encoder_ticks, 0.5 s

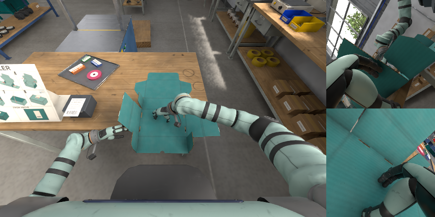R joints 48 31 -63 95 70 -58 11, 422 8 815, 0 0 -100, 34 94 0, 55, tips 13 6 105, 18 74 105, 3 74 105. L joints -8 31 -6 96 142 -73 -79, 337 191 834, 28 -72 -64, -24 59 -77, 63, tips 13 -2 104, 18 -79 105, 3 -77 105. Torso joints 287. Base. Head 0 52. Camera 106 1 1403, 55 0 -84, 0 -100 0
2599,2403,1327,3128,2849,1386,2178,55,13,6,105,18,74,105,3,74,105,1958,2403,1979,3144,3664,1215,1150,63,13,-2,104,18,-79,105,3,-77,105,287,0,0,2048,2048,2640

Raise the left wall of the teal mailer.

2596,2400,1324,3117,2850,1390,2170,60,13,3,105,18,75,105,3,76,106,1903,2361,1970,3010,3772,1034,1030,62,13,-1,104,18,-76,105,3,-76,105,287,0,0,2048,2047,2638
